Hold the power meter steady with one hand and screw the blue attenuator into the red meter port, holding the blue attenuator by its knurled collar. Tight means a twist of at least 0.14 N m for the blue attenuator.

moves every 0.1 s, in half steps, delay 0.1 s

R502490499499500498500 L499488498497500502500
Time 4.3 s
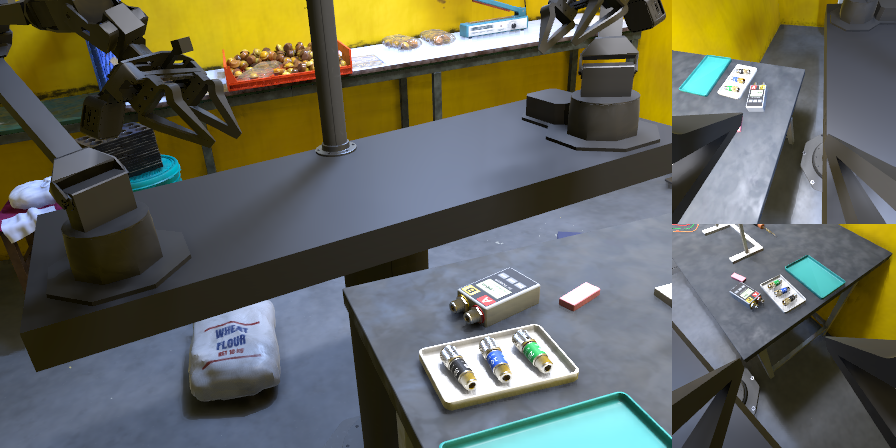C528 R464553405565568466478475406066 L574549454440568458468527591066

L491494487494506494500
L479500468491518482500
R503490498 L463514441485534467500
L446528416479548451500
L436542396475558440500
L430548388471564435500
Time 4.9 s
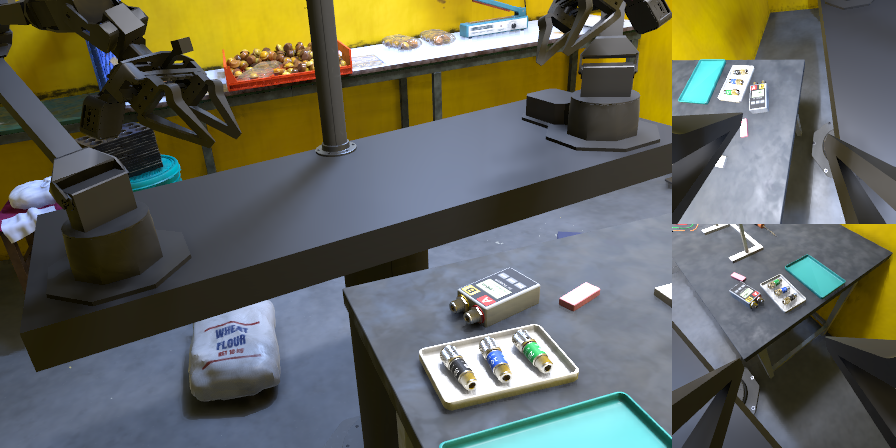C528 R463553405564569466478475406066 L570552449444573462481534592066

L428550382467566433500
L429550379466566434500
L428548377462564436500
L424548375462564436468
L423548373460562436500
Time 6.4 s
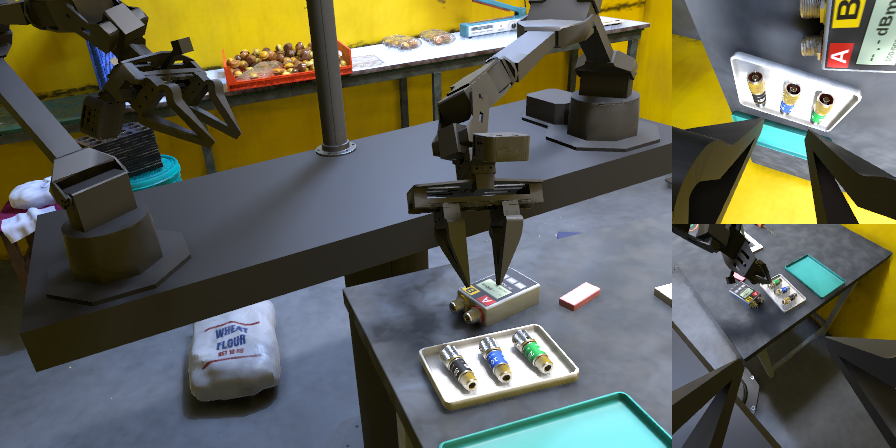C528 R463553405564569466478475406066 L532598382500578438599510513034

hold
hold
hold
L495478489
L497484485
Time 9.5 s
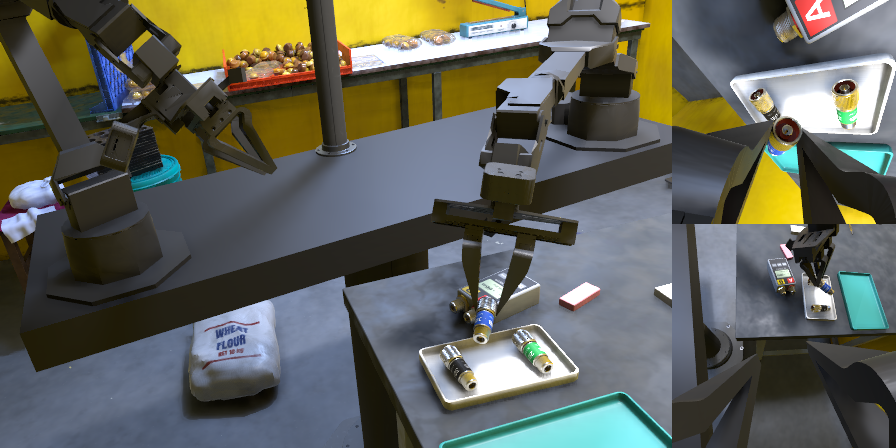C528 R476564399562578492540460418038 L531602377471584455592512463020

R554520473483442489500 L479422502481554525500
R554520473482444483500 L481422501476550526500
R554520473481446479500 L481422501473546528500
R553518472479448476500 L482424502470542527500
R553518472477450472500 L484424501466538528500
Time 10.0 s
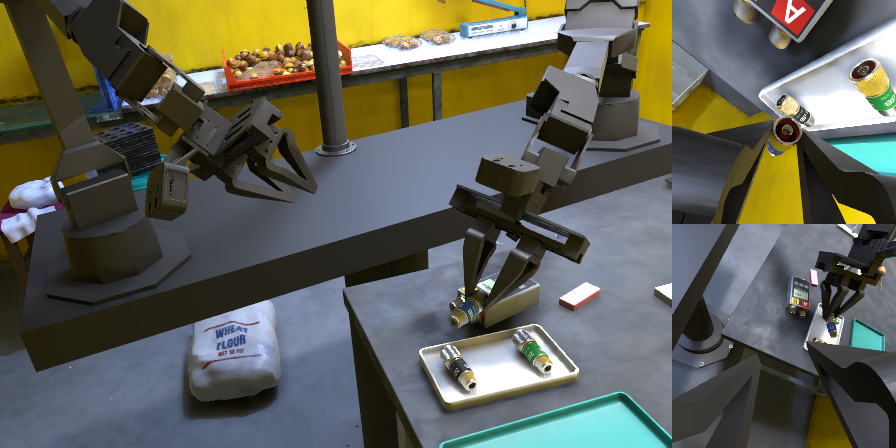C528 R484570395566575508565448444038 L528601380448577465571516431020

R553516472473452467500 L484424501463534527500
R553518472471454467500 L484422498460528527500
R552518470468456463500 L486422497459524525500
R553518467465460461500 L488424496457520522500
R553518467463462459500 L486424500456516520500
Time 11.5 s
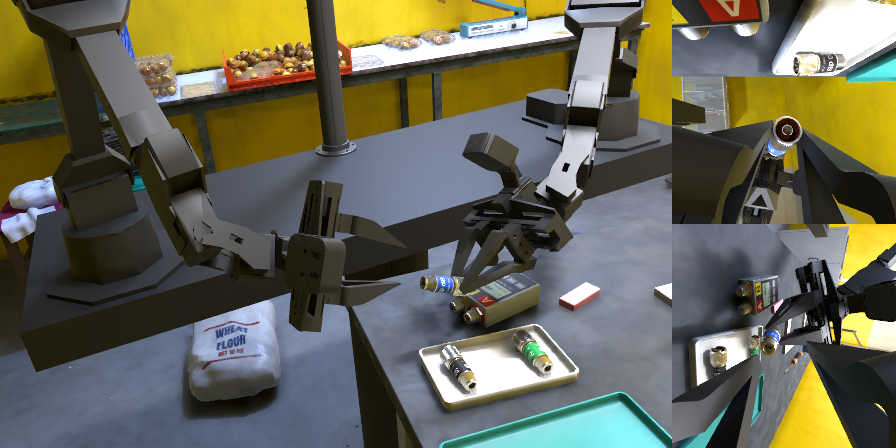C528 R509588382589540523525416549038 L522597385422541453535467413020

R511486495497500495500
R509486496
R511492495 L496440493492500506500
R516502494496502498500 L494446492
R528512496 L494450492
R542520498495504496500
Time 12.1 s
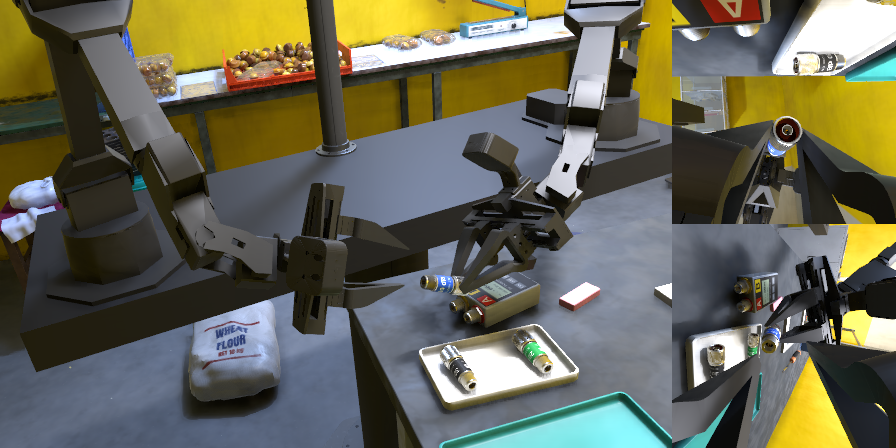C528 R510589382589539522524416549038 L522597385422540452536467413020

R556522501
R564520506497502495500
R567514506
R562508507
R554502505
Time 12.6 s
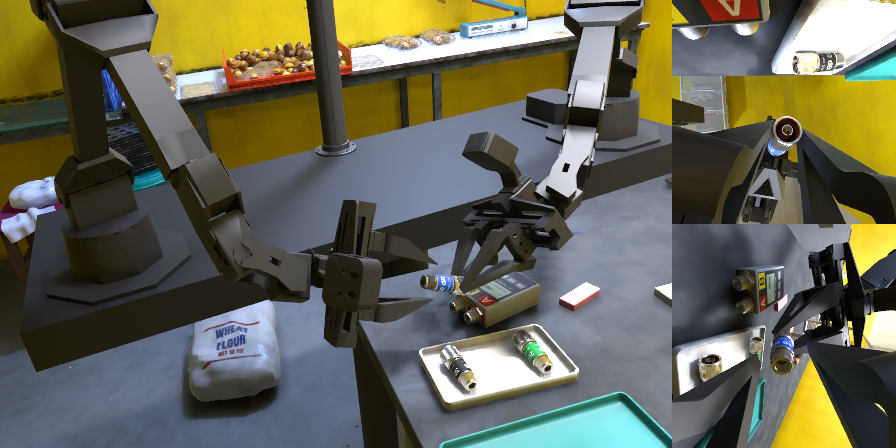C528 R518596384590539521525417549038 L522596385422540452536466413020

R542498501
R531494499
hold
hold
hold
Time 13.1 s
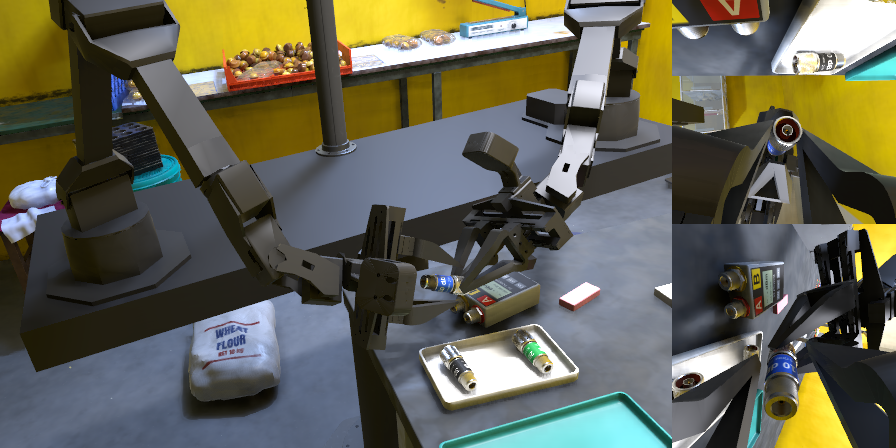C528 R525598385590539521525417549038 L522596385422540452536466413020

R510484493
R510484493497500495462
hold
hold
hold
L496452493494500506520
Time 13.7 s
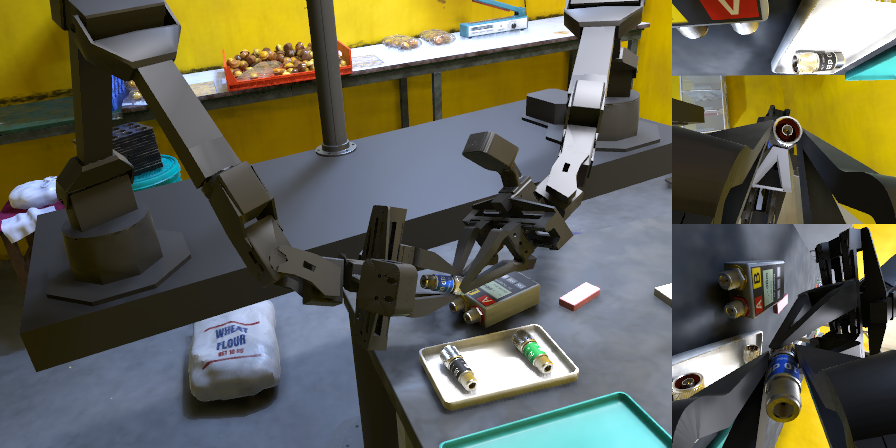C528 R525598385590539521525417549020 L522596385422540452536466413020

hold
hold
hold
R496474493 L507446500
R471456488 L528432513493500504500
R447438489483492489500 L550422529499502503526
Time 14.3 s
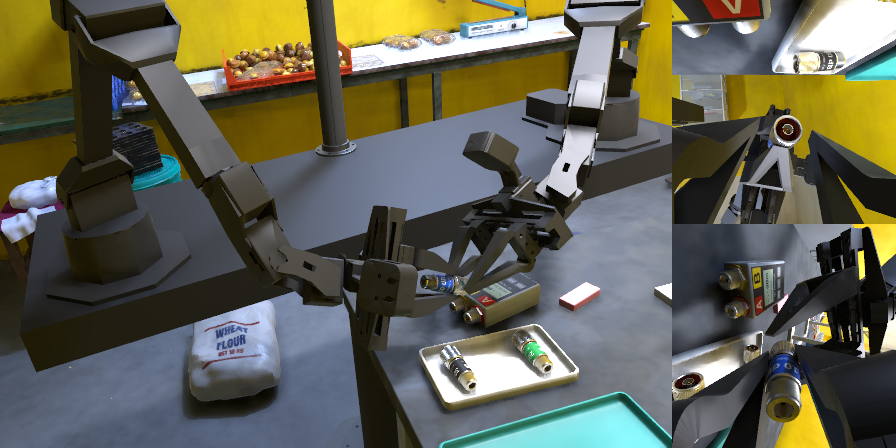C528 R525598385590539521525417549020 L522596385422540452536467413040

R437420492459482482500 L567410539511504502500
R450420504435468474500 L567416539523506499500
R476430526421458471500 L554426534528506496500
R502436539414454468500 L537438531528506488500
R521438542412454465500 L526448531527506479500
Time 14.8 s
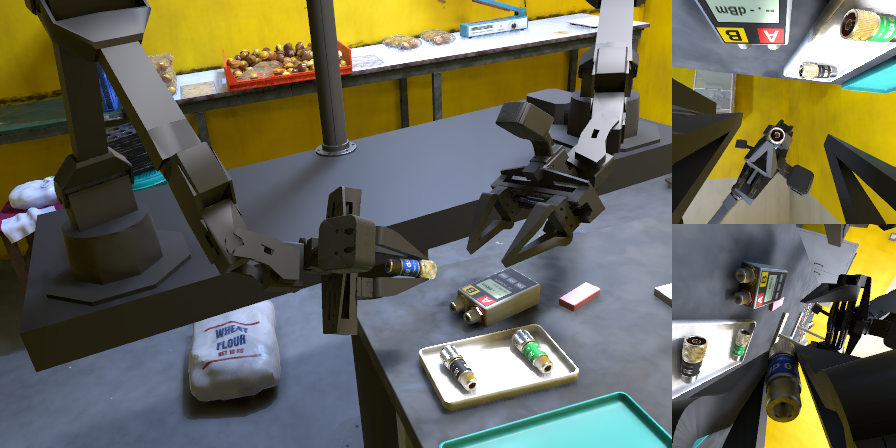C528 R515591385590538523510432573020 L533591392421548460534480408066

R528436542411454463500 L520452530527502475500
R532438541411456461500 L519450526523498470500
R533438538411458461500 L521452524520492465500
R534436537412458458500 L522454522518486462500
R533438536417462459500 L519472518512484461500
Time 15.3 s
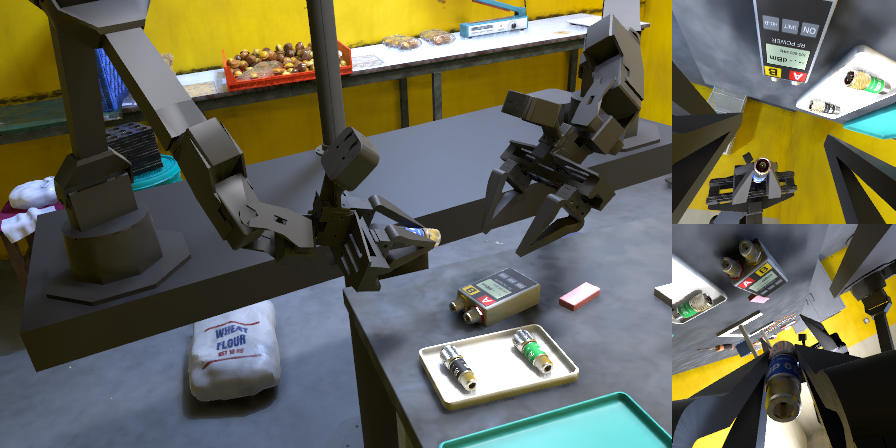C528 R519585394588536530473488595020 L539592399433570475535500406066

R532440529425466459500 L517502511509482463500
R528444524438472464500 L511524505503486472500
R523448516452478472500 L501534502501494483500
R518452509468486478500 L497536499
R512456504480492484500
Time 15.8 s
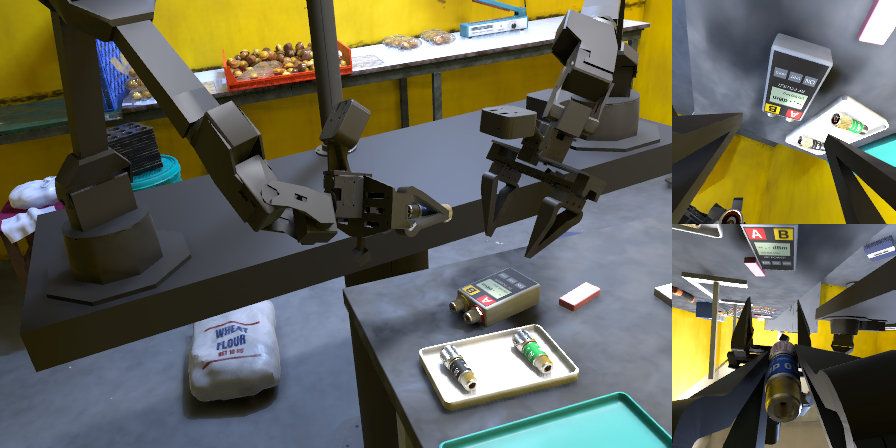C528 R523582400588533535454539580020 L543597403454586477546501411066

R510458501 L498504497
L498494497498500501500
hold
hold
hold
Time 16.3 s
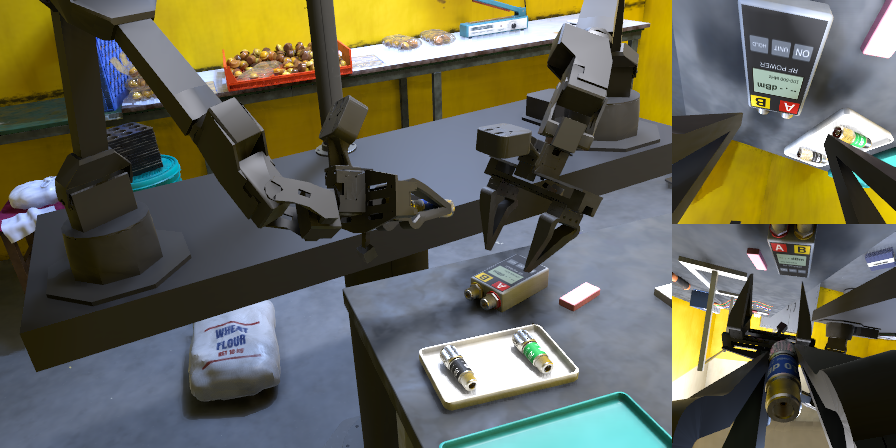C528 R524581401587533536452545576020 L543601403456587478546501411066

hold
L503470505495496503500
L511456517494494502500
L523450531492488503500
L528440539491486504500
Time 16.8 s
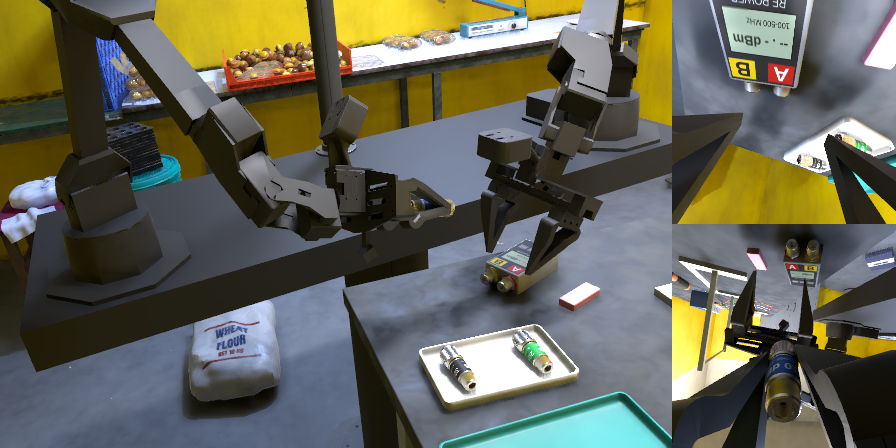C528 R524581401587533536452545576020 L544603405457588479547502412066

L530448545491486504500
L529460543492486503500
L522462533
L516464523492492503500
L508464512
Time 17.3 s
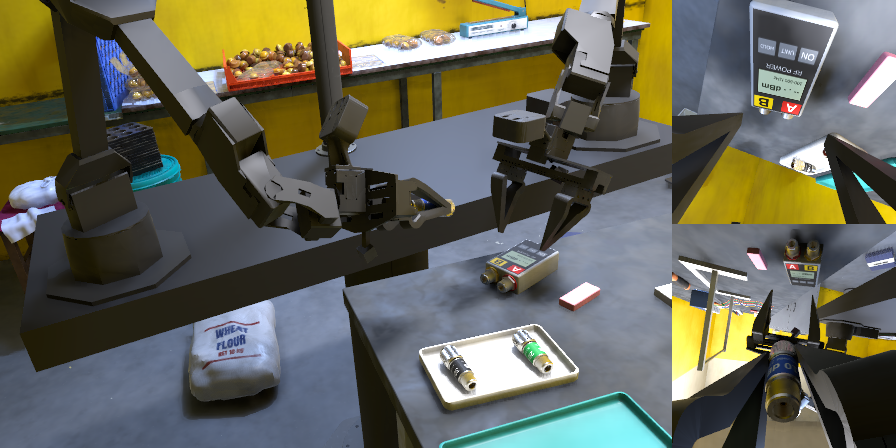C528 R524581401587533536452545576020 L550600413459588474555501416066

hold
hold
hold
L497470499
L499482506
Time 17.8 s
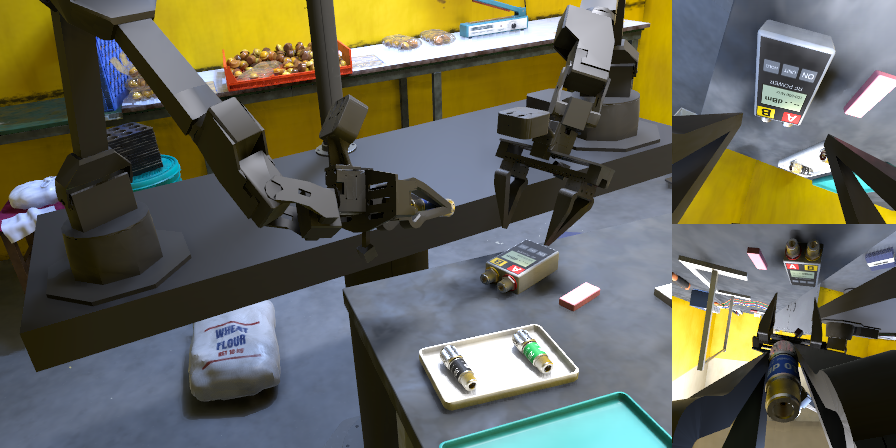C528 R524581401587533536452545575020 L552601416460588474556501417066

L502508513495498503500
L504530517497496502500
L502540513499496503500
L500544507
L493540497497498502500
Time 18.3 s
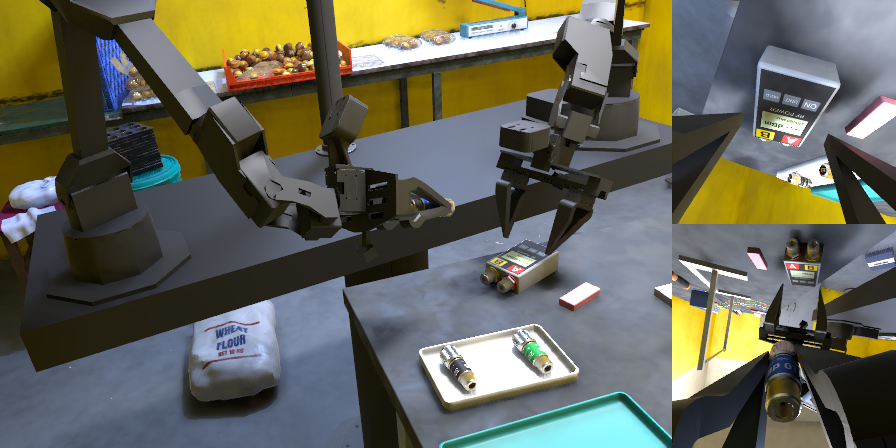C528 R524581401587533536452545575020 L553607419460588473558501418066

L489528488495498503500
L488516486
L488510489
L491500489
hold
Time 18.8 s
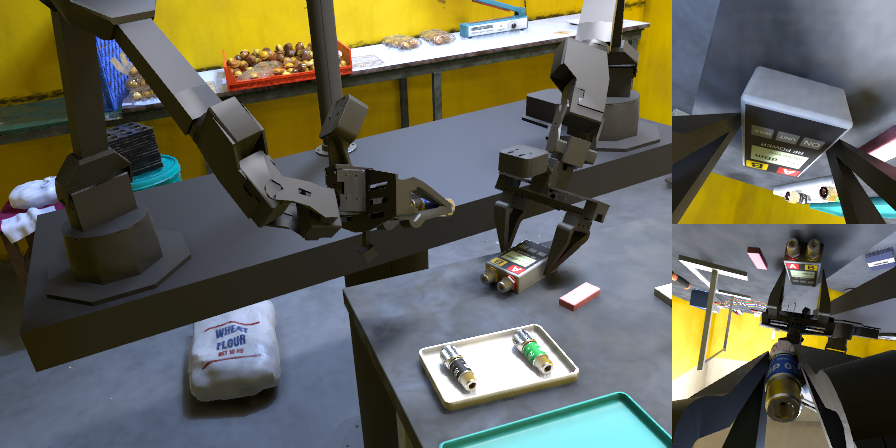C528 R524581401587533536452545575020 L553614418460588473558501419066

hold
hold
L492486488495500503460
L492486488495500503460
L493486490495500503460
L493486490496500501490
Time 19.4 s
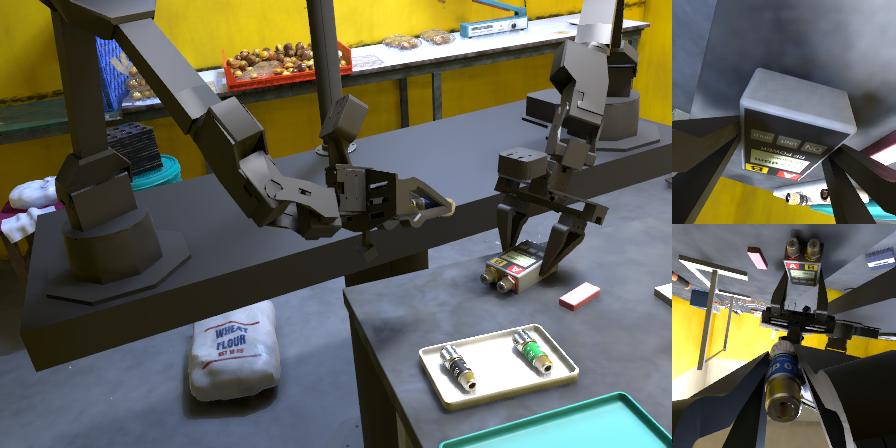C528 R524581401588533536452545575020 L553614418460587473558501419054

L493482490496500501490
L495454489494500502490
L494422487492502506500
L491388482487508513500
L482358473482514524500
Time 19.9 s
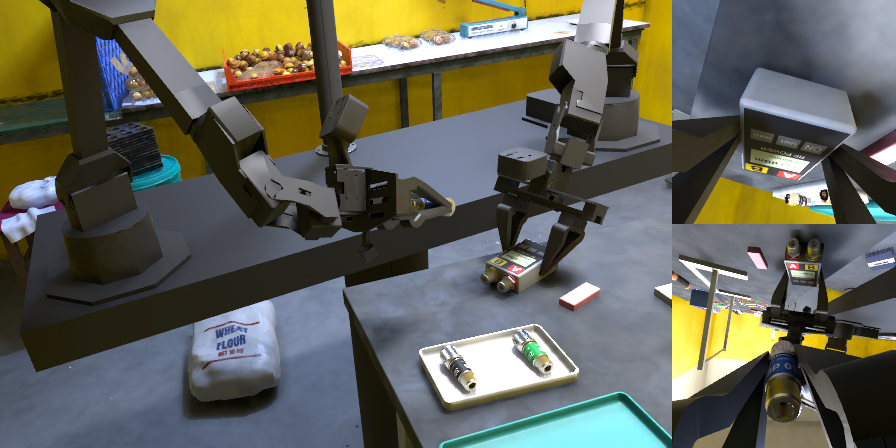C528 R524581401588533536452545575020 L553614418461588473559501419054

L476354463476522533500
R509468499 L470364462475524538500
R517486503497500495500 L468380463473524539500
R526504507499500498500 L470390469475520538500
R532510508500502500500 L473402474476514533500
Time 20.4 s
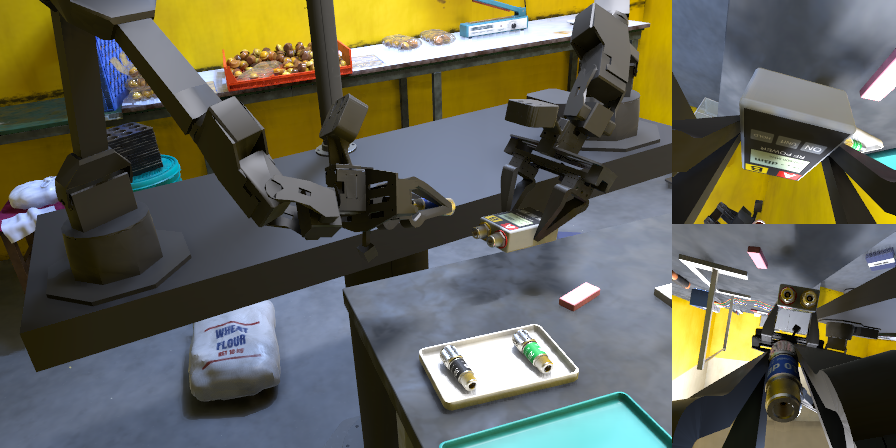C528 R524580401588533536452546575020 L550598416443578474544502410054

R533508507 L480412477479508526500
R526496502 L484426479
R519488499 L489436483
L493442486489500509500
hold
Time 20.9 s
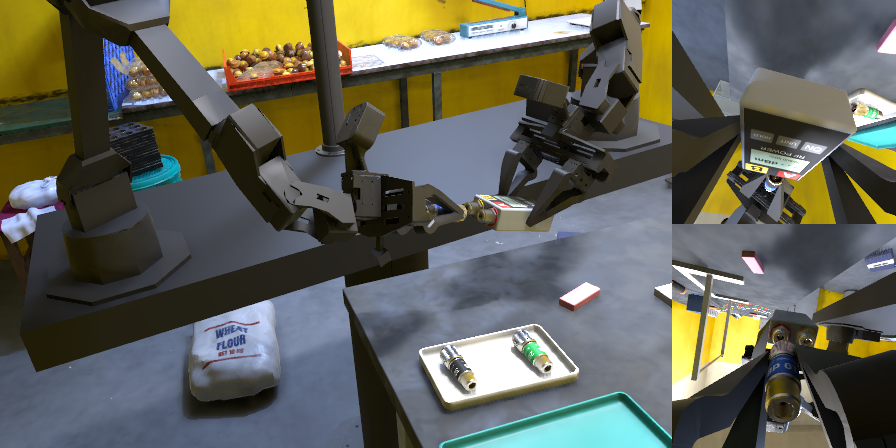C528 R528584403587534536452544576020 L547591414432568473537501407054

hold
R517486496 L496460491492500506500
R523488499 L496470493495498503500
R530490502497500495500 L496472493
R534492504
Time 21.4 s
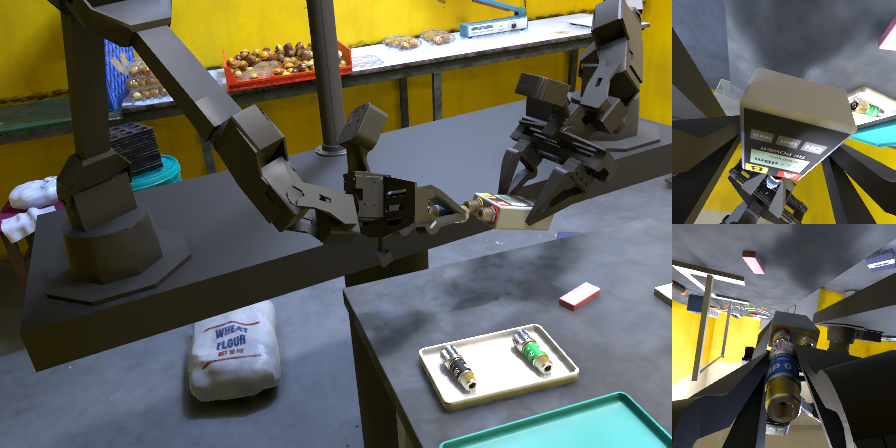C528 R529585403587534535452544576020 L546591414431568473537501407054

R531490503
R526488502498500497500 L496472493
R519486499
hold
hold
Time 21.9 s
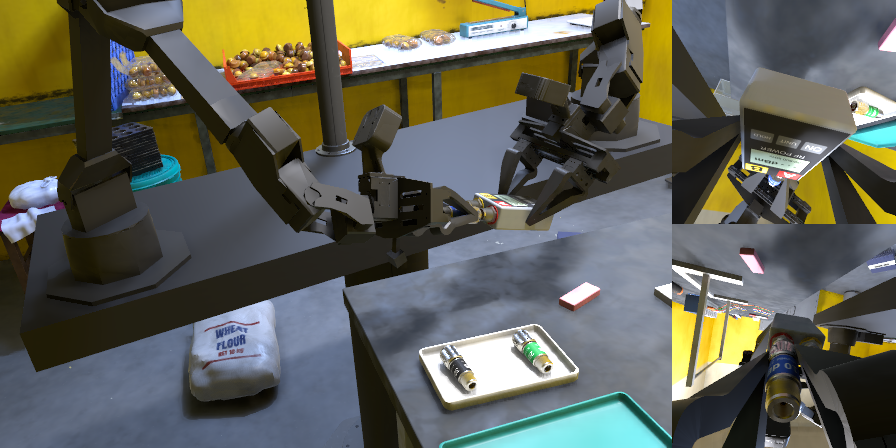C528 R532586404587534535452544575020 L547591414431568473537501407054

hold
R511482498
R512482497499502496500
R513482498
R516484499
R517484501
R519486499
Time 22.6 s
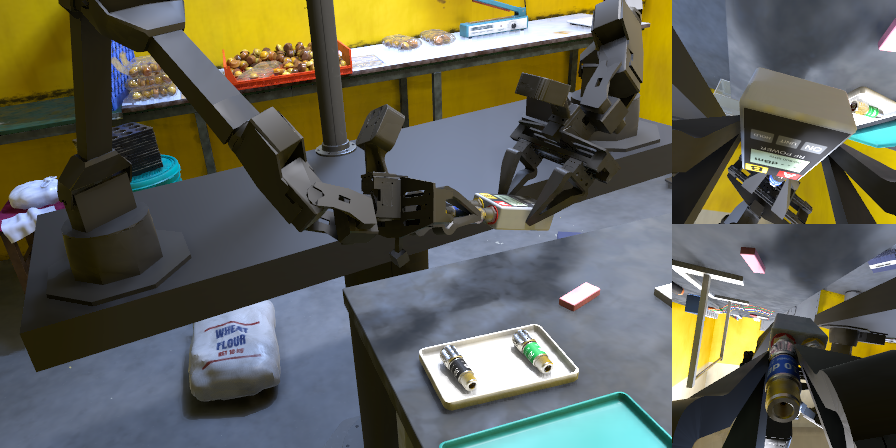C528 R533586404587535535452544576020 L547591414431568473537501407054

R519486499
R519486499
R518488502
L491472497
hold
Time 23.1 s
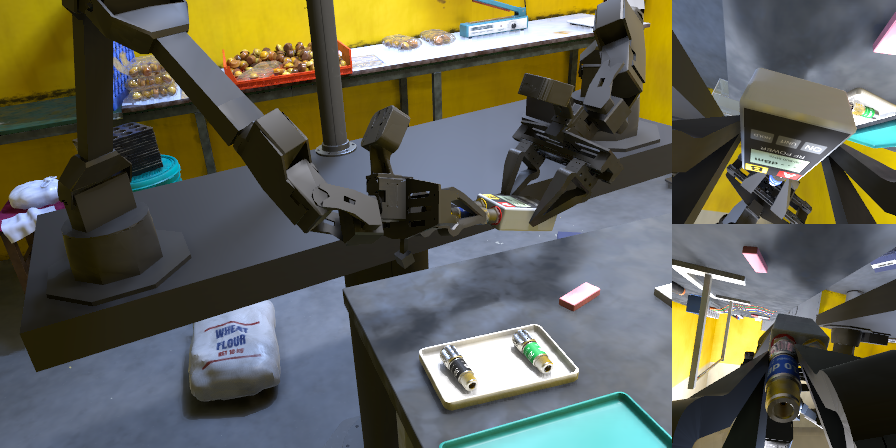C528 R535586404587534534453544576020 L547591413432568473538502408054

hold
R512484504
R512482499498500494500
R512484499
R513484498
R514486500499500496500
R517486501
R517488503
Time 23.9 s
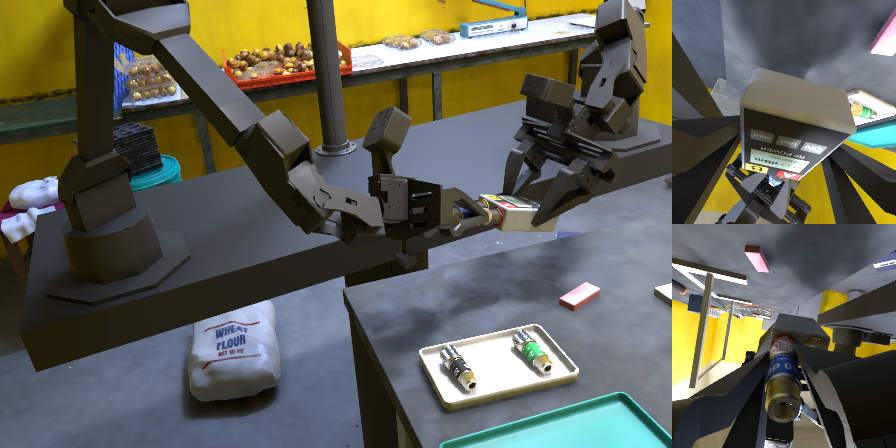C528 R535586403588534534453545576020 L548591413432568473539501408054

hold
hold
hold
R512482507539514512500
R509476506578530527500
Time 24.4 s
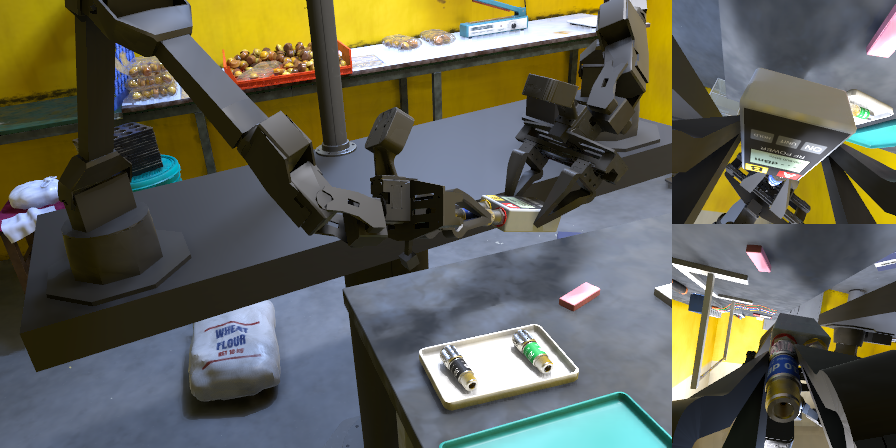C528 R536586403588533534454544577020 L549591412432568472539502408054

R509476506610542539500
R508476504617544542500
R508474504619546541500
R508476504620546543500
R507476500620546543500
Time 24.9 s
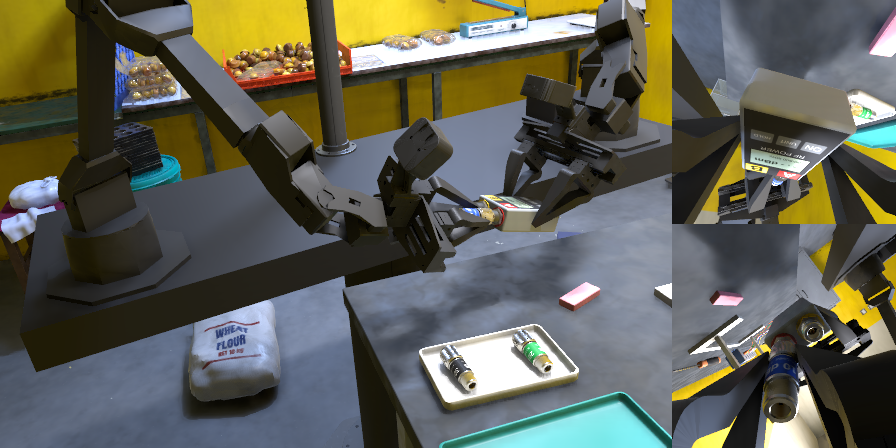C528 R536587403588534533481461590020 L548591413432568473538501408054

R507476500620548543500
R507476500620546543500
R506476501619546541500
R506476501619546541500
R503476501620546543500
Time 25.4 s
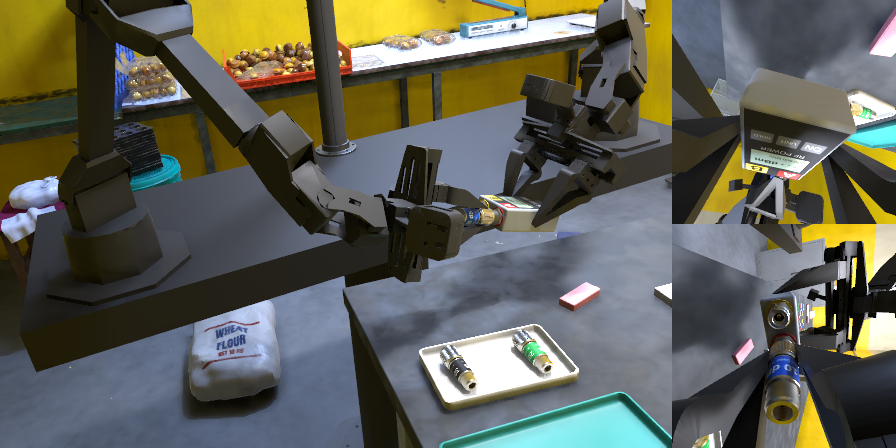C528 R536587403588534533524408532020 L548591413432568473539501408054

R501476502620548543500
R501476502620548543500
R499476503620548543500
R499474503620548543500
R497472502620548543500
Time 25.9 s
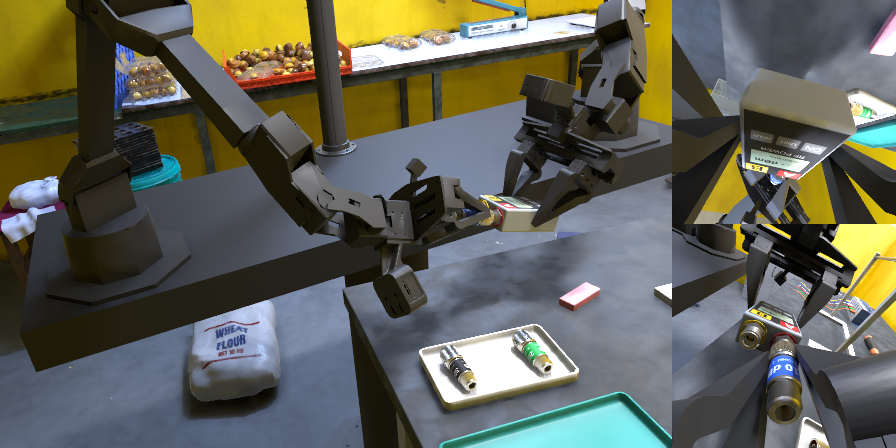C528 R536587403588535533548435441020 L548591413432568473538501408054

R497472502620548543500
R497470502620548543500
R498470501620546543500
R497470499620548543500
R497468499621548542500 L488470496496500505500
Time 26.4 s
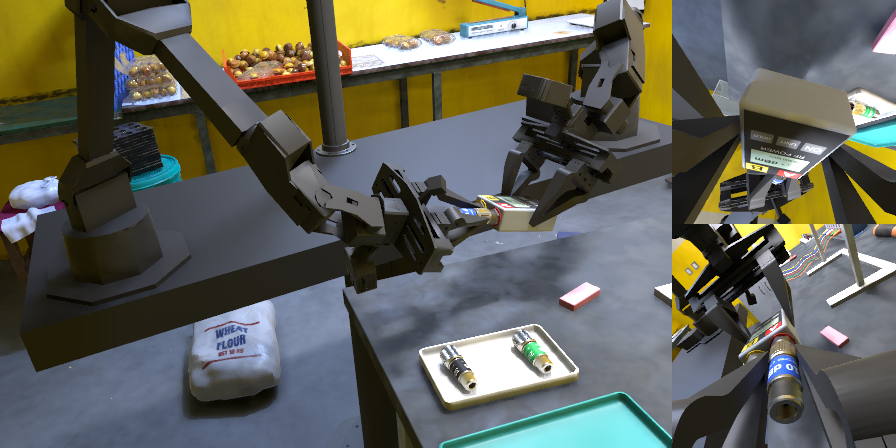C528 R535588404587536534526525407020 L547591413432568473537500407054

R497468499619548541500
R498468497621548542500
R499468496621548542500
R499468496621548542500
R501468494620548543500
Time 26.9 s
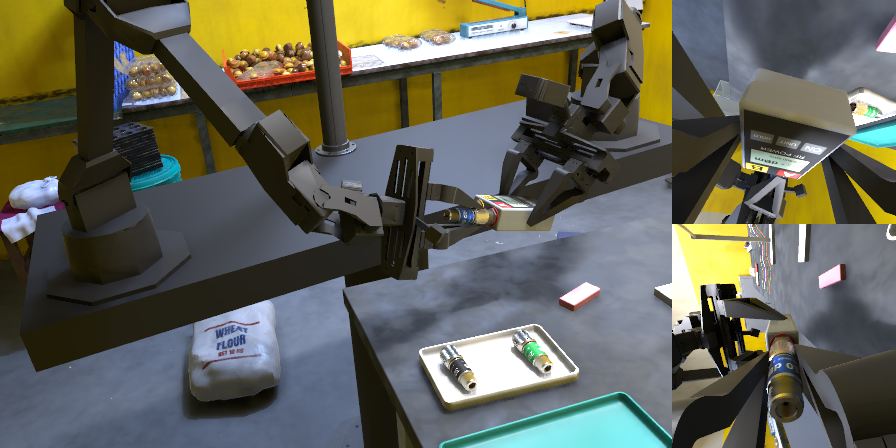C528 R534587405587535535474593472020 L547591414432568473537500407054

R501468494613546540500
R501468494580534526500
hold
R501468494512508499500
hold
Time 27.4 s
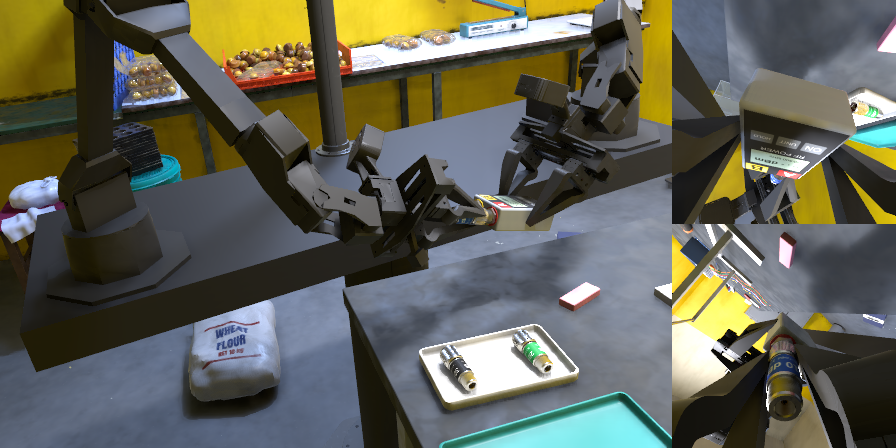C528 R534587405587534535454580538020 L547591414432568473537501407054

hold
R501470494498502494510
hold
hold
R501470494
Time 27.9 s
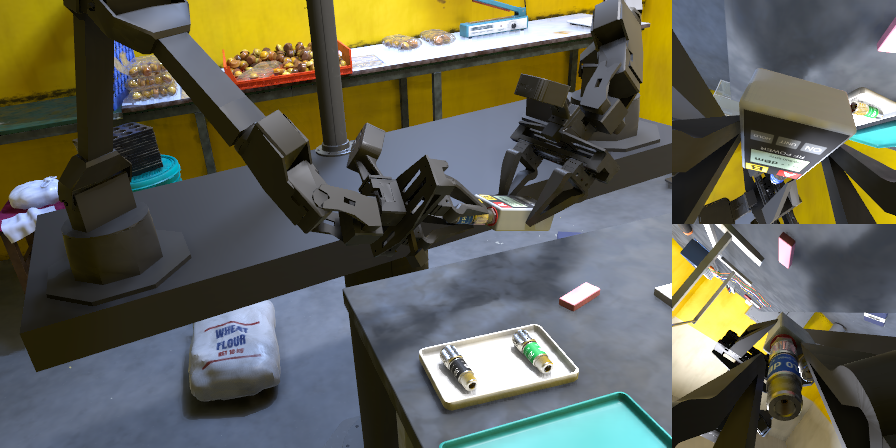C528 R534587405587534535454580539030 L547591414432568473537501407054

R501470494493500493500
R501470494460486479500
R501472494422472466500
R499472496392460454500
R501472494382456449500
R501472494379456448500
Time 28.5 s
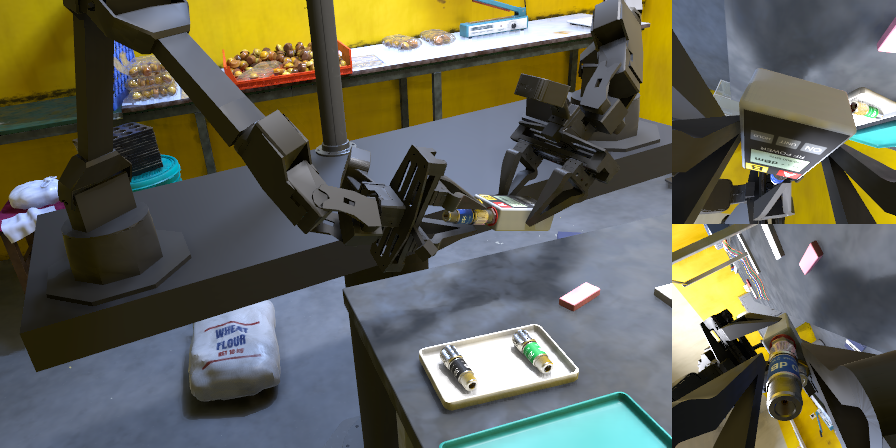C528 R534587405587535535465593494030 L547591414432568473537501407054

R503474493379456448500
R502474492379456448500
R503474493380456450500
R502474492380456450500
R502472492380456450500
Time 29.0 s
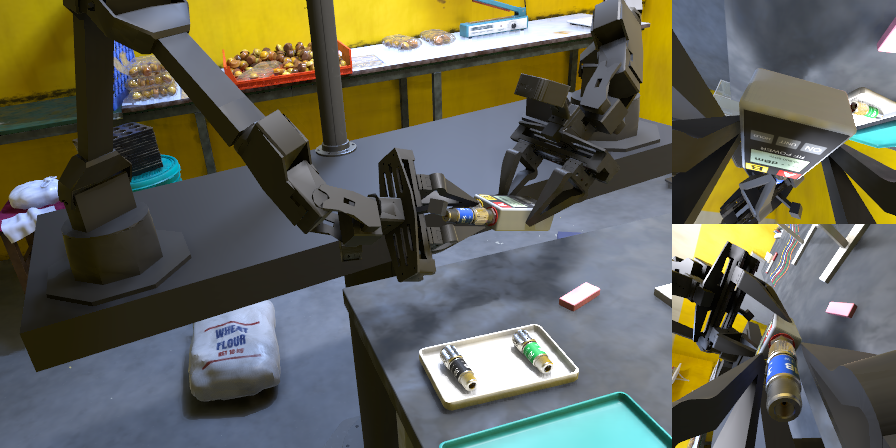C528 R534588405587536534509557418030 L547591414432568473537501407054

R503472491379456448500
R503470491379456448500
R503470491379456448500
R505470489382456449500
R503468491382456449500
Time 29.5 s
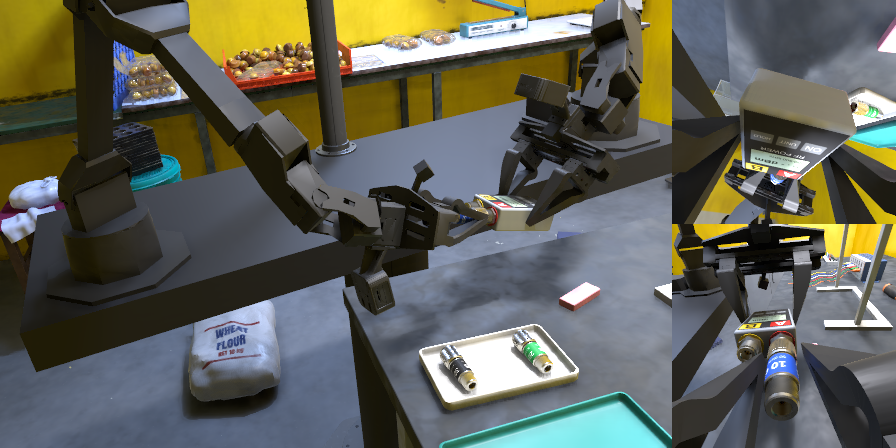C528 R534588404587536533545468416030 L547591414432568473537501407054

R506468491381456447500
R506466491378456447500
R507466493381456447500
R506466494381456447500
R506466494381456447500
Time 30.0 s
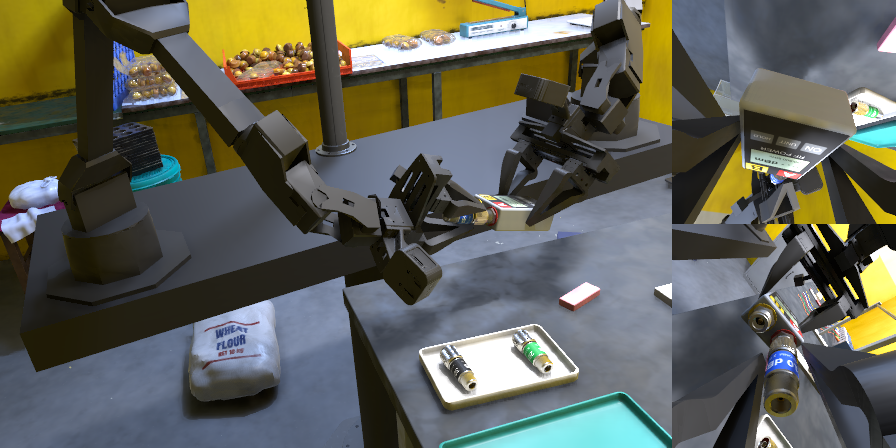C528 R534587404588535533541409490030 L547591414432568473537501407054

R505466497381456447500
R505466497381456447500
R505466497381456447500
R504466499381456447500
R504468499381456447500
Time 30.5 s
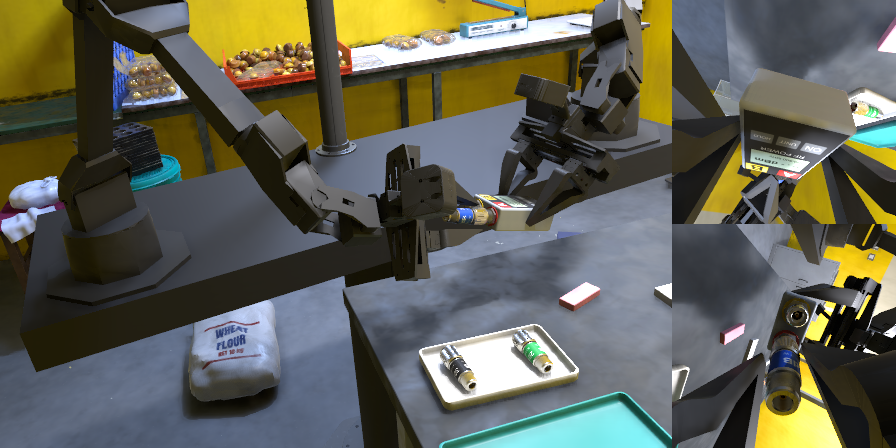C528 R535587404588534533504426567030 L547591414432568473537501407054

R503468501379456448500
R503470501380456450500
R501470502387458453500
R501470502418468463500
hold
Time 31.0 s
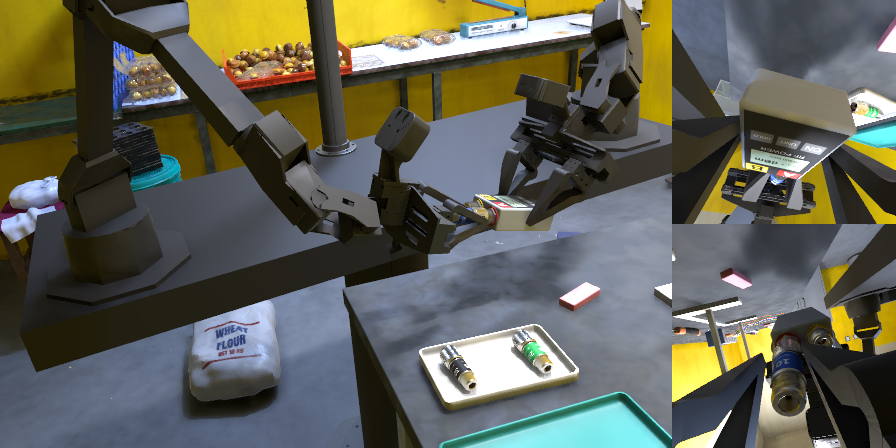C528 R535587404588534533463506593030 L547591414432568473537501407054

hold
hold
R503470498497500492470
hold
hold
